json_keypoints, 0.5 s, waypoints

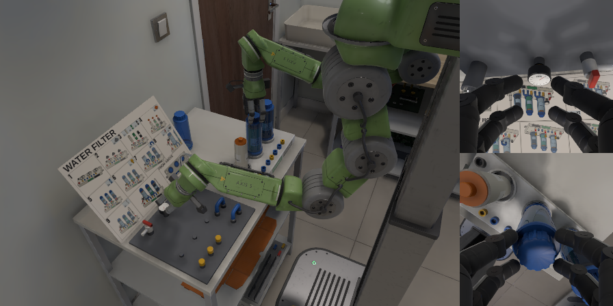R 432 -94 209, 0 0 -100, 64 -77 0, 37, tips 18 -26 147, 18 27 146, -18 26 147, -18 -26 147. L 526 288 106, 56 -10 -82, 18 98 0, 28, tips 18 22 147, 18 -22 147, -18 -22 147, -18 22 147. Base. Camera -12 793 912, 40 -64 -66, -87 -49 -5
{"right": {"points": [432.4, -93.9, 329.4, 413.9, -71.7, 209.5, 450.2, -115.7, 209.3], "thumb": [18.5, -26.2, 146.9], "index": [18.4, 26.8, 146.1], "middle": [-18.4, 26.1, 146.5], "ring": [-18.4, -26.5, 146.9]}, "left": {"points": [458.7, 299.6, 204.7, 530.8, 311.4, 106.4, 522.2, 264.1, 106.2], "thumb": [18.2, 22.1, 146.6], "index": [18.4, -21.9, 146.6], "middle": [-18.4, -22.1, 146.7], "ring": [-18.4, 21.5, 146.7]}, "base": [0.0, 0.0, 0.000]}

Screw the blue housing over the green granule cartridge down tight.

{"right": {"points": [432.5, -92.9, 329.8, 417.3, -75.1, 209.9, 446.8, -110.7, 209.8], "thumb": [18.5, -18.9, 146.9], "index": [18.4, 22.8, 147.1], "middle": [-18.4, 20.2, 146.5], "ring": [-18.4, -19.4, 146.9]}, "left": {"points": [458.7, 299.6, 204.7, 530.8, 311.6, 106.4, 522.1, 264.0, 106.2], "thumb": [18.2, 22.3, 146.7], "index": [18.4, -22.2, 146.7], "middle": [-18.4, -22.2, 146.7], "ring": [-18.4, 21.7, 146.7]}, "base": [0.1, 0.1, 0.000]}
